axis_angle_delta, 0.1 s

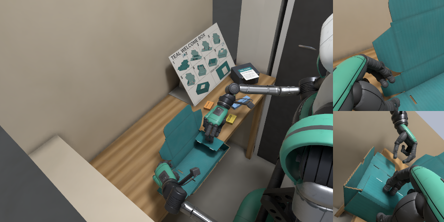R 390 -15 69, 4 33 -94, 12 93 33, 40, tips 15 20 124, 24 74 125, 7 75 126, -10 40 66, -22 39 59. L 453 220 75, 12 -51 -85, -93 24 -27, 27, tips 16 -26 124, 24 -68 126, 6 -68 125, -10 -41 65, -22 -40 60. Base. Camera 108 590 910, 47 -54 -70, -82 -55 -13

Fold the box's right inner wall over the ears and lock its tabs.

right position: -0.1 0.0 -0.2; rotation: -0.78 0.62 0.02 0.7; gripper: 4.0; thumb: 0.0 0.0 0.0; index: 0.0 0.0 0.0; middle: 0.0 0.0 0.1; ring: 0.0 0.0 0.0; little: 0.0 0.0 0.0
left position: -4.7 -2.2 0.6; rotation: 0.98 0.04 0.19 7.7; gripper: 2.7; thumb: -0.1 0.1 0.0; index: 0.0 -0.1 0.0; middle: 0.0 0.0 0.0; ring: 0.0 0.0 0.1; little: 0.0 0.0 0.0
